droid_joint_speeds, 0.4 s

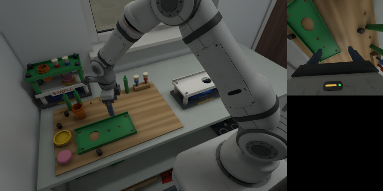R joints -37 36 102 -1 42 -29, 495 322 101, 1 -1 -100, 92 -39 1, 88. Torso joints 503. Base. Camera -70 375 674, 68 -25 -69, -38 -92 -5

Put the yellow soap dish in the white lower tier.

[-0.34, 0.33, -0.54, 0.01, 0.22, 0.52, 0.20, 0.000, 0.000, 0.000, 0.000]
